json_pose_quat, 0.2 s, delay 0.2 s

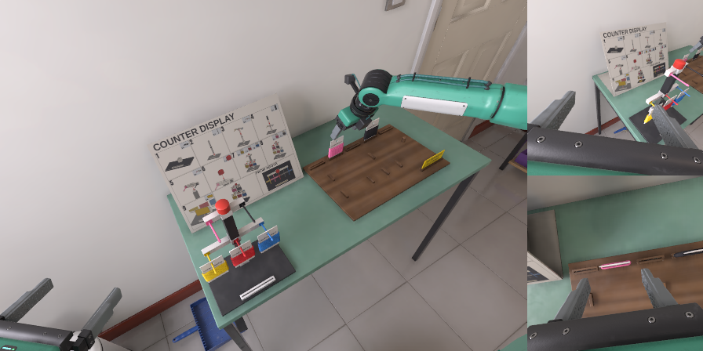R 751 -314 927, 40 4 -92, 8 -100 -1, 73. L 480 409 1101, 79 -46 -40, -53 -84 -9, 110. Base. Camera 196 164 1515, 64 -21 -74, -42 -90 -11
{"right": {"position": [0.751, -0.314, 0.927], "rotation": [0.011, -0.978, -0.039, -0.205], "gripper": 0.073}, "left": {"position": [0.480, 0.409, 1.101], "rotation": [0.114, 0.797, -0.258, 0.534], "gripper": 0.110}, "base": [0.000, 0.000, 0.000]}

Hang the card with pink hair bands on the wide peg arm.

{"right": {"position": [0.758, -0.313, 0.912], "rotation": [0.008, -0.978, -0.039, -0.206]}, "left": {"position": [0.479, 0.409, 1.101]}}
